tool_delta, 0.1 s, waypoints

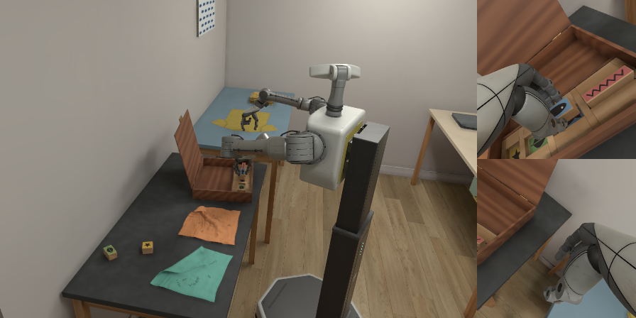R 109 924 2176, 9 99 -12, -100 9 -3, 34, tips 13 16 134, 16 85 135, 7 47 80, -11 43 71. L 69 1047 1846, 0 100 0, 99 0 -11, 22, tips 15 -30 134, 25 -69 135, 6 -69 135, -11 -68 132. Base. Camera 1118, 2 46 89, 100 -4 0

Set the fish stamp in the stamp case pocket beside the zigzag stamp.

R500500500500500500501t499499500i500500500m500500500r500500501 L501501515500500500486t500482495i499510497m500505498r500502499 B500500500
